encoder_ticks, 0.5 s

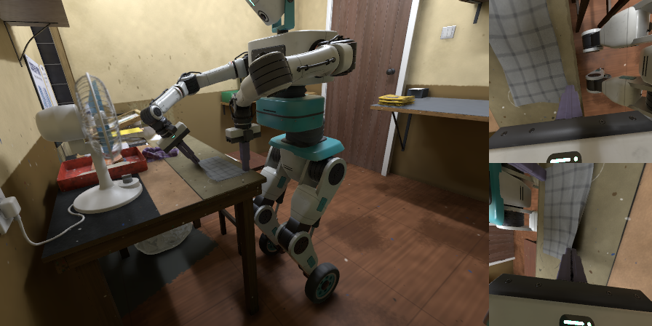R joints 77 24 -97 67 106 -98 -48, 414 -167 776, -54 0 -84, 84 1 -54, 2. L joints 85 13 -111 120 75 -74 20, 273 18 766, 0 1 -100, -100 0 0, 0. Torso joints 321. Base. Camera 707 748 1134, -47 -80 -38, -85 53 -6
2925,2326,943,2806,3255,928,1497,2,3020,2193,787,3412,2903,1209,2275,0,321,0,0,2048

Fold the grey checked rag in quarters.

2925,2325,943,2805,3256,927,1496,3,3026,2217,782,3400,2908,1222,2204,3,321,0,0,2048
